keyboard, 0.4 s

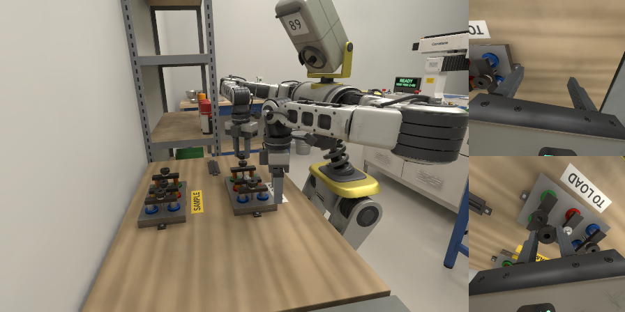R 16 300 865, 0 100 0, 83 0 -56, 33. L 98 307 585, 0 100 0, -8 0 -100, 80. Base. Camera 440, -1 33 94, 100 4 0

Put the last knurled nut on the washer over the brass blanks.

R> d13 f28 s49 q11 x10
